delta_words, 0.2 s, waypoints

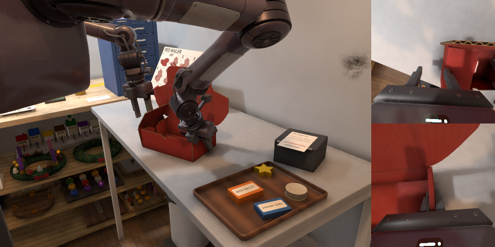R 50 419 866, 33 83 45, 81 0 -59, 9. L -171 349 1007, 13 99 0, 80 -11 -59, 55. Base. Camera 441, -2 36 93, 100 5 0

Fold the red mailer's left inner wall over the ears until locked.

R left 1 down 11 away 1 tipaway 0 close 3 L right 39 up 11 near 16 tipaway 17 ccw 1 tipright 5 open 1 B500500500
